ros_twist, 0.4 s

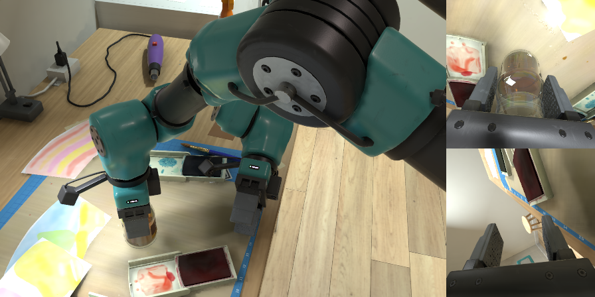R 517 41 817, -4 91 -41, 1 -41 -91, 56. L 703 89 817, 0 0 -100, 54 -84 -1, 61. Camera 386 549 1434, 24 -72 -65, -95 -32 1

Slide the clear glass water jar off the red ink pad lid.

right_twist: {linear: {x: 0.000, y: 0.000, z: 0.000}, angular: {x: 0.00, y: 0.00, z: 0.00}}
right_gripper: {position: 0.056}
left_twist: {linear: {x: 0.008, y: -0.012, z: -0.013}, angular: {x: 0.00, y: 0.00, z: 0.00}}
left_gripper: {position: 0.057}
